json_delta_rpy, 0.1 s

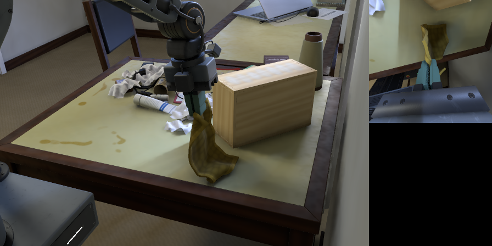R 301 429 875, 14 1 -99, 99 -1 14, 4. Camera 578 -276 1256, -35 80 -48, 92 38 -4

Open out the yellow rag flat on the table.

{"arm": {"position": {"x": -14.2, "y": 0.6, "z": -17.6}, "rotation": {"roll": 0.1, "pitch": -0.1, "yaw": 0.0}, "grip": 0.00}}
